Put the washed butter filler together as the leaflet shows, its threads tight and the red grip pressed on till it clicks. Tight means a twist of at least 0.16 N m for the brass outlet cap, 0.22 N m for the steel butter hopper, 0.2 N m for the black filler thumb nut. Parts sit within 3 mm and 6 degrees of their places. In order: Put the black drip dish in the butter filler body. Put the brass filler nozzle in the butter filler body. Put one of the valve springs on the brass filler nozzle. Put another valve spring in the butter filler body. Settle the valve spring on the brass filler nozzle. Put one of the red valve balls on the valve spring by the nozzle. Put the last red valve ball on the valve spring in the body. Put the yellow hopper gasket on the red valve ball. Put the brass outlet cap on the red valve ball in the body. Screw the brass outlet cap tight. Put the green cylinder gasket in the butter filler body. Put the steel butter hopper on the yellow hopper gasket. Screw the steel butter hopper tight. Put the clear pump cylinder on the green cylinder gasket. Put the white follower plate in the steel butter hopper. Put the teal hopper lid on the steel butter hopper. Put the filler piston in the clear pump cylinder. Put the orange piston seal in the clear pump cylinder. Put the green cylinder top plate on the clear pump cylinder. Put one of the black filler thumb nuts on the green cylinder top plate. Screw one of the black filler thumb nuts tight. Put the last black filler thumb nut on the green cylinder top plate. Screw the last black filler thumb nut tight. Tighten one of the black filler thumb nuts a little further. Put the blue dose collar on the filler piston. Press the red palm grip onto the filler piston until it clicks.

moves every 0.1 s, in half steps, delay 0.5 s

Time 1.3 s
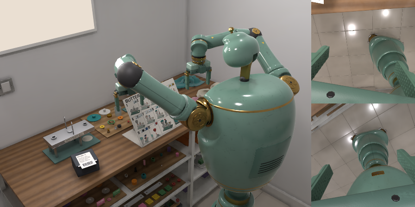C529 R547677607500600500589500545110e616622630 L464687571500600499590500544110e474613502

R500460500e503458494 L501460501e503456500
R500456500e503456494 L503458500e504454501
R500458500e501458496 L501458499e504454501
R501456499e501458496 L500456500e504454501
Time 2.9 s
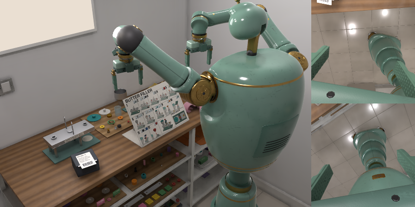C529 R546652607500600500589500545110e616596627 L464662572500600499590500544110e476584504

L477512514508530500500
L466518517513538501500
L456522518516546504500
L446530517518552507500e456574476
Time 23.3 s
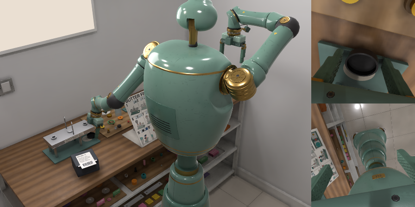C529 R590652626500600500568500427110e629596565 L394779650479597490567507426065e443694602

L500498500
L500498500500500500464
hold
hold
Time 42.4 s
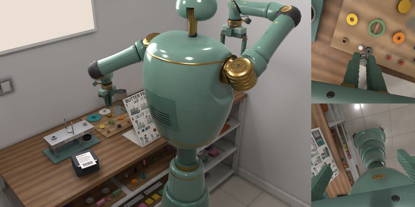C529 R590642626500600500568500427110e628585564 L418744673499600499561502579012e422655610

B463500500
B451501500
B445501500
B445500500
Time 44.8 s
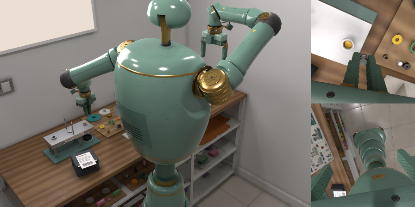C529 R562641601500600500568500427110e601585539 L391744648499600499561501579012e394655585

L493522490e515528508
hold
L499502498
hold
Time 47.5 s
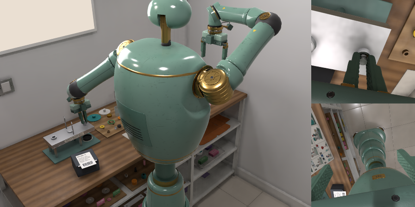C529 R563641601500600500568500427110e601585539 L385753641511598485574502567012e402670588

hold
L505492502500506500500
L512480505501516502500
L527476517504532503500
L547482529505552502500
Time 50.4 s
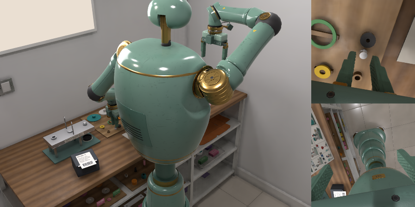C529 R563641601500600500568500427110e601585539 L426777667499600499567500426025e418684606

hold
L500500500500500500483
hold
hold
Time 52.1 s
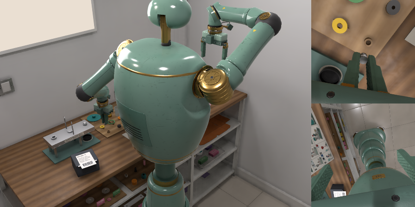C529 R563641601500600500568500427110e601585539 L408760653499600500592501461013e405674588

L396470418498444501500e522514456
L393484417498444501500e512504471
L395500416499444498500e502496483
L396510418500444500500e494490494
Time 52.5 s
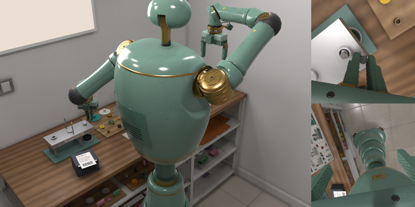C529 R563641601500600500568500427110e601585539 L392747641499600501600501495013e404672575

L405520426499448503500
L421528438499456503500
L444532455498470501500
L468532474
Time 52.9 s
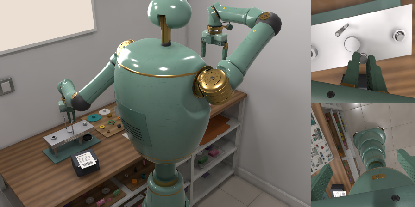C529 R563641601500600500568500427110e601585539 L367741622499600500592501540013e409674564

L487526489501496502500
L495514496
hold
hold
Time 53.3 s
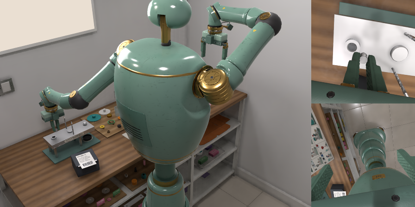C529 R563641601500600500568500427110e601585539 L351746609499600499575501566012e407673567

hold
L502502499
L502506499
L501508497
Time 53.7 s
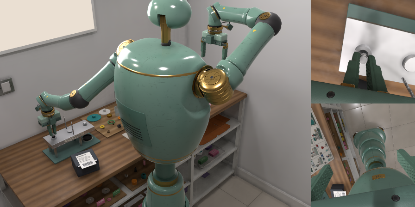C529 R563641601500600500568500427110e601585539 L349750608498600500574501567012e407673569

L499508498
L500510500
L500510500
L500508500
L500504500
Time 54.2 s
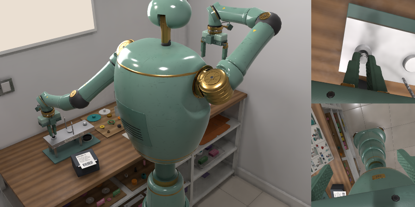C529 R563641601500600500568500427110e601585539 L349750607498600500574501567012e407674569

L500502500
hold
hold
hold
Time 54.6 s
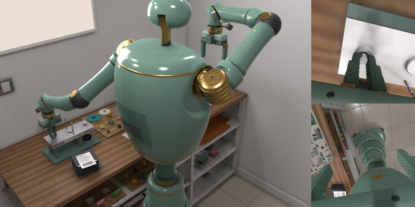C529 R563641601500600500568500427110e601585539 L349752607499600500574501567012e407674570

L502500499499500498513
hold
hold
hold
L502492504
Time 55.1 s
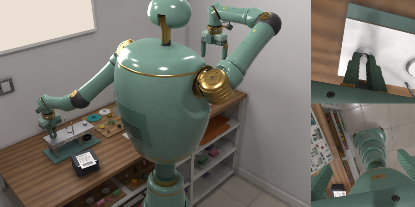C529 R563641601500600500568500427110e601585539 L349753607498600500574501567012e407674571

L510480510
L526474522
L546476539
L563482557500500500500e516516491
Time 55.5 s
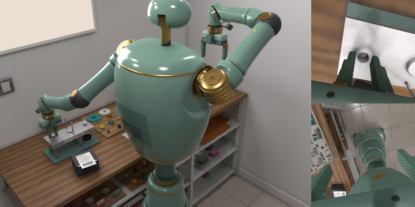C529 R563641601500600500568500427110e601585539 L349753607499600499574501567025e407674571

L579486573
L590490581
L593492584
L586496579e510520531
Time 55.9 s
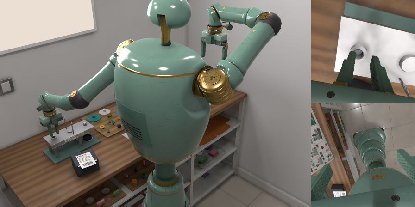C529 R563641601500600500568500427110e601585539 L353749611499600499574501567025e408674568

L573498567499500498500e509520534
L557498551e506516528
L541498537e504510520
L523500522
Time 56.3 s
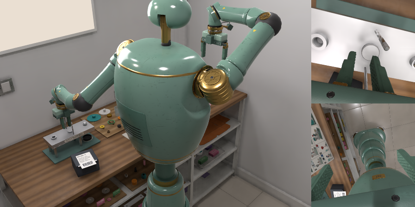C529 R563641601500600500568500427110e601585539 L367747624498600499574502567025e410677568

L509500509
hold
hold
L500510500
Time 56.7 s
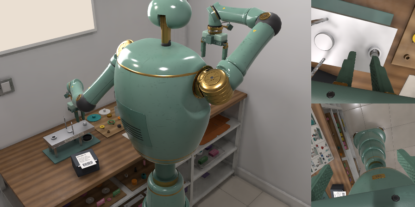C529 R563642601500600500568500427110e601585539 L384746640498600499574502568025e412682575

L500522500
L500526500
L500524500
L503518501
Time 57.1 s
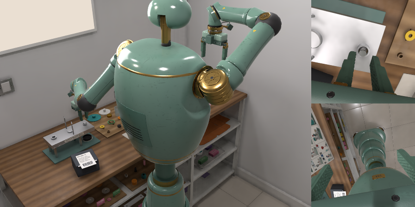C529 R563641601500600500568500427110e601585539 L386747642499600499574502567025e413682576

L502512499
hold
hold
L500500500
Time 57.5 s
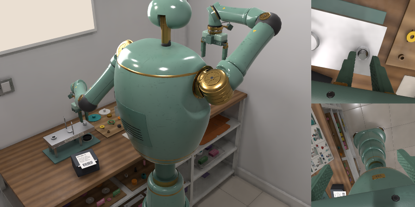C529 R563641601500600500568500427110e601585539 L386750642499600499574501568025e414683577

hold
L500500500500500500483
hold
hold
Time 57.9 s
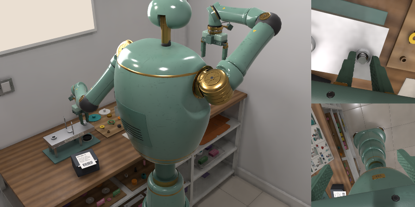C529 R563641601500600500568500427110e601585539 L386753642499600499574501567025e414684577

hold
hold
hold
hold
hold
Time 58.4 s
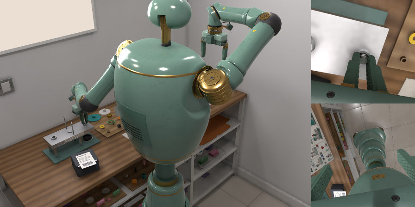C529 R563641601500600500568500427110e601585539 L386753642499600499574501567012e415684578

L500500500
hold
L500502500
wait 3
L500502500502530499500
L500502500503558501500
L500502500501570502500
L500502500500572500500
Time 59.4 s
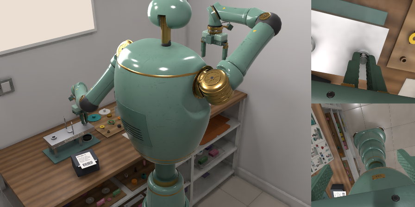C529 R563641601500600500568500427110e601585539 L386753642499600499574501567012e415684578

L500502500500572500500e493492499
L500502500500570500500
L500502500503570501500
L500500500503570501500
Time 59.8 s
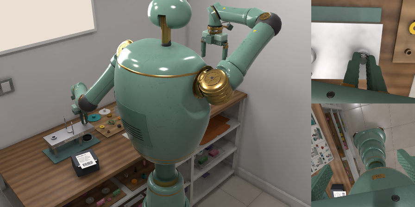C529 R563641600500600500568500427110e601585539 L386754642498600500592501539012e413682577

L500500500500570500500
L500500500500570500500
L500500500501572502500
L500500500503572501500e496494497
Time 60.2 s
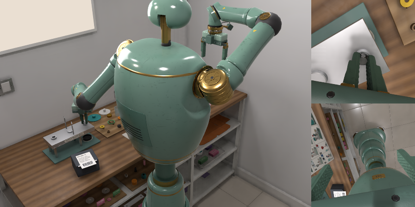C529 R563641601500600500568500427110e601585539 L386754642499600500599501488012e411680576

L500500500502570499500
L500500500500570500500
L500500500501570502500
L501500502501566502500
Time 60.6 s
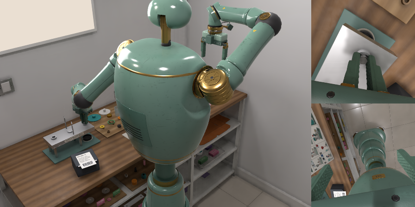C529 R563641601500600500568500427110e601585539 L386754642499600501584501445012e409678576

L500500500500542500500
L500500500
hold
hold
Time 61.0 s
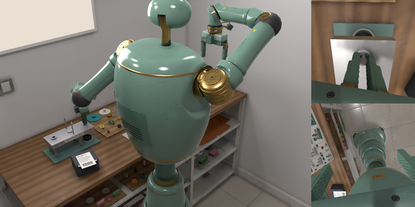C529 R563641601500600500568500427110e601585539 L386754642500600501545501411012e407676576

L500500500500500500513
hold
hold
hold
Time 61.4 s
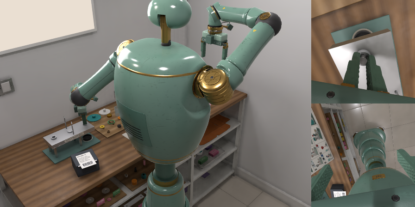C529 R563641601500600500568500427110e601585539 L386754642500600501521501402012e406674577

L500498500
L500492500
L500490500
hold
hold
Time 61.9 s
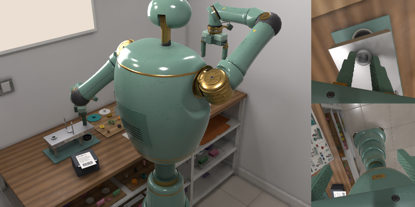C529 R563641601500600500568500427110e601585539 L386754642500600501521501402025e406674577

hold
L506484503500492500500e502502495
L516466512500482500500
L530448522500468500500
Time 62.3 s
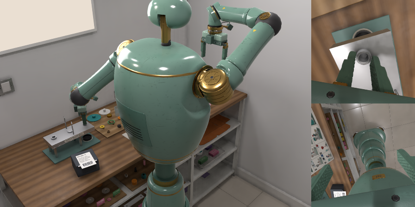C529 R563641601500600500568500427110e601585539 L386752642500600501521501402025e406674576

L546438534500456500500e496496509
L561426545500446500500e502504520
L569418551499438498500e491492534
L573414556499434498500e484482550
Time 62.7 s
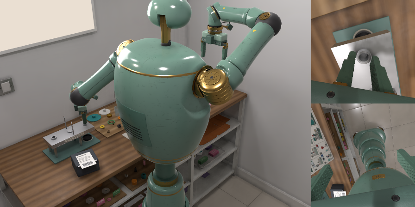C529 R563641601500600500568500427110e601585539 L387749643500600501527501404025e405674576

L577416558499432498500e487484560
L581420561499432498500e485474574
L584428563499432498500e480456586
L591438567499434498500e484446600
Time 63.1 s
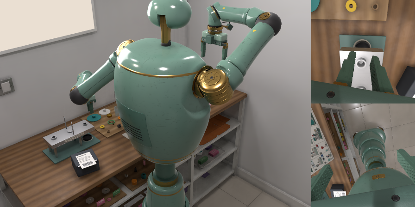C529 R563641601500600500568500427110e601585539 L399734652499600502561502421025e404672580

L596450568499434498500e503462606
L599466574499432498500e521476609
L600480575499434498500e530470609
L594502569499438498500e535466602
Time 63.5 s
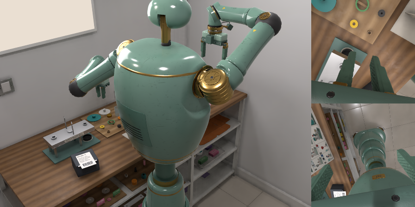C529 R563641601500600500568500427110e601585539 L413719663498600502589502454025e402669589

L584522563501442497500
L570546553501444497500
L554566541502444499500
L537592530504440498500e541522534
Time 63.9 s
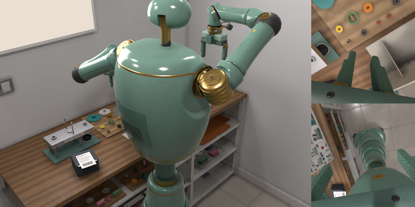C529 R563641601500600500568500427110e601585539 L436711680498600500600502507025e403659617

L522610520504438498500e542556511
L514622508503436496500e546578496
L506626503504434498500e550582487
L503626501504434498500e555580484
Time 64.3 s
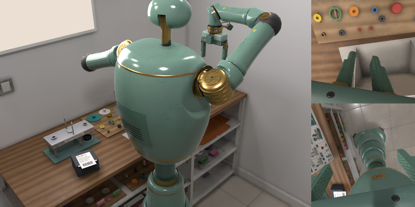C529 R563641601500600500568500427110e601585539 L451720691497600499588503547025e411653634

L502622499504436498500
L502606499502444499500
L500586500503456501500
L499564498503472501500
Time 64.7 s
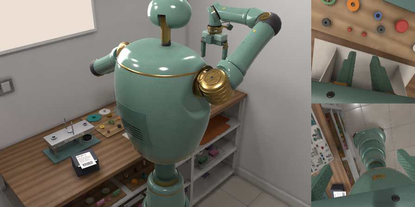C529 R563641601500600500568500427110e601585539 L454742694499600499562502579025e419662636

L499544498503486501500
L499522498
hold
L500500500
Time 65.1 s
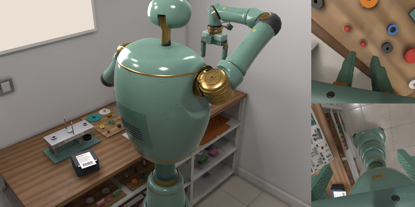C529 R563641601500600500568500427110e601585539 L454767694499600499520501598025e435679634

hold
L500502500
L500514500
L500526500
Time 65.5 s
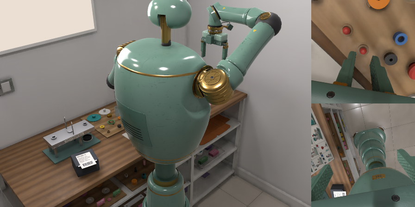C529 R563641601500600500568500427110e601585539 L454773694499600500514500599025e439681634

L502530499
L502530499
L500522500
L500514500
hold
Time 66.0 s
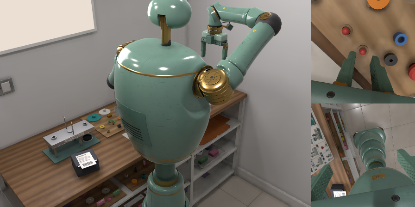C529 R563641601500600500568500427110e601585539 L454775694499600500514500599025e442682634

L499502498
hold
hold
L500500500500500500483
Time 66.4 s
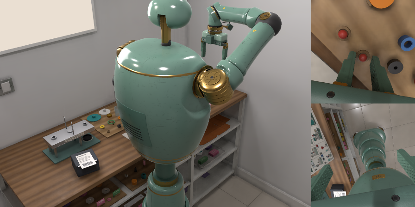C529 R563641601500600500568500427110e601585539 L454781694499600500514500599025e448683636

hold
L500498500
hold
L497496499
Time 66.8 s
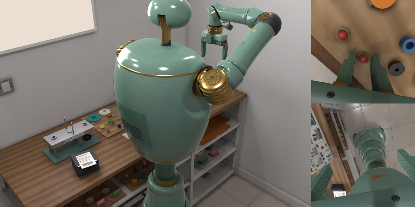C529 R563641601500600500568500427110e601585539 L454781694499600500514500599025e448683636

L491484496500504500500
L482468487500508500500
L462454473500512500500
L442444456500518500500
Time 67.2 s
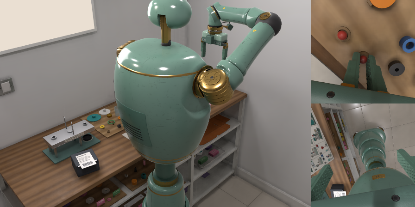C529 R563641601500600500568500427110e601585539 L454781694499600500514500599012e448683636

L427436444499524498500
L417432436497528499500
L413432431497528499500
L409436429497528499500
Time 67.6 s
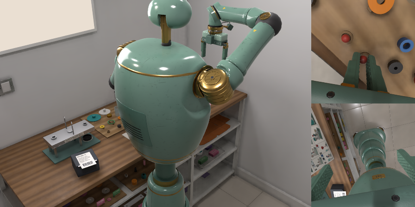C529 R563642601500600500568500427110e601585539 L450776691498600500519500598012e436682632

L405444426497530499500e424432435
L403454425497530499500e442468406
L397464424498528501500e465508380
L394472423499528503500e487534371
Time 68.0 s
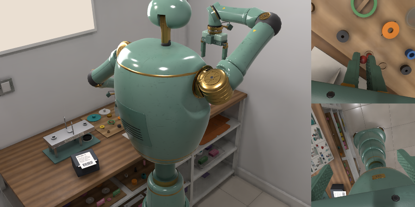C529 R563641601500600500568500427110e601585539 L434761678499600501537500593012e411668621

L394484421499528503500e508546377
L396494422498526501500e522550395
L410502431498524501500e529544418
L426508443500518500500e529540445
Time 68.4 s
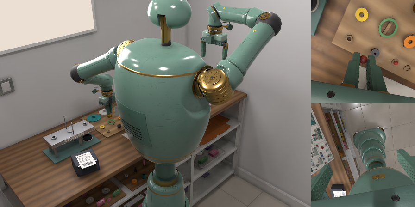C529 R563641601500600500568500427110e601585539 L414751663500600500556500583012e398660602

L449514460499510503500e528534469
L473518476e519524485
L489514488e509512495
L497506495500500500500
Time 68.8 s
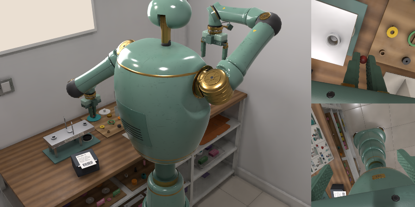C529 R563641601500600500568500427110e601585539 L393748647499600500571501571012e402669580

L499500498
hold
hold
hold
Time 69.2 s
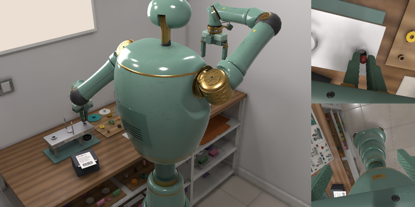C529 R563642601500600500568500427110e601585539 L386751642498600499574502567012e405674576

L500502500
L500506500
L501508502
L501506502
L500506500
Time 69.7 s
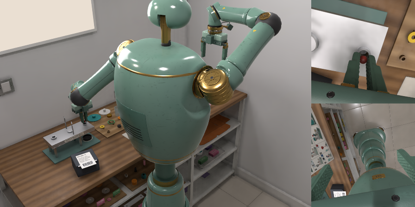C529 R563641601500600500568500427110e601585539 L386751641498600499574502567012e406674576

hold
L502504499
L502504499
hold
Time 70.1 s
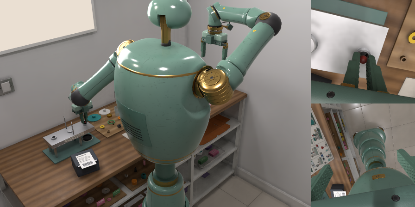C529 R563641601500600500568500427110e601585539 L386752642498600499574502567012e406675577

hold
hold
L500500500499500498514
hold
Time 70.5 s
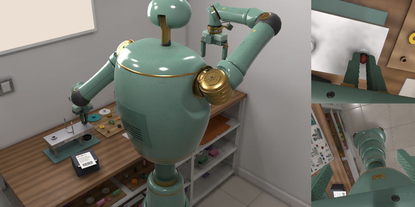C529 R563641601500600500568500427110e601585539 L386753641498600499574502567012e407675577

hold
hold
L502492504500502500500
L506478511500506500500
L515466528500512500500
